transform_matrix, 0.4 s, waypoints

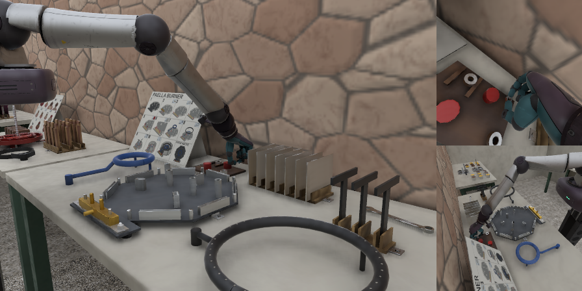R 724 54 843, 0 0 -100, 94 35 0, 1, tips 18 34 106, 19 58 108, 7 43 68, -9 40 60, -21 39 55. Base. Camera 157 -1024 1189, 41 89 -22, 91 -42 -2
matrix: -0.349 0.937 -0.002 0.724 0.937 0.349 0.002 0.054 0.003 -0.001 -1.000 0.843; gripper: 0.001; thumb: 0.018 0.034 0.106; index: 0.019 0.058 0.108; middle: 0.007 0.043 0.068; ring: -0.009 0.040 0.060; little: -0.021 0.039 0.055
base: 0.000 0.000 0.000

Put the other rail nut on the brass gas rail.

matrix: -0.343 0.939 -0.004 0.655 0.939 0.343 -0.005 0.049 -0.004 -0.005 -1.000 0.890; gripper: 0.000; thumb: 0.019 0.040 0.104; index: 0.019 0.053 0.105; middle: 0.007 0.043 0.064; ring: -0.010 0.041 0.057; little: -0.021 0.040 0.052
